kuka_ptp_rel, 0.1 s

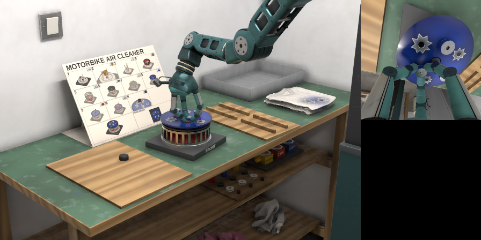R joints 13 32 55 33 -90 86, 545 -64 918, -3 -12 -99, -16 -98 13, 18, tips 0 -16 151, 14 8 152, -16 10 152. Torso joints 841. Base. Camera -537 1197 1541, 62 -70 -36, -75 -66 0

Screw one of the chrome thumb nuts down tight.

PTP_REL {A1 -0.39, A2 -1.61, A3 2.76, A4 -2.28, A5 5.44, A6 11.55}
GRIP(3.4)
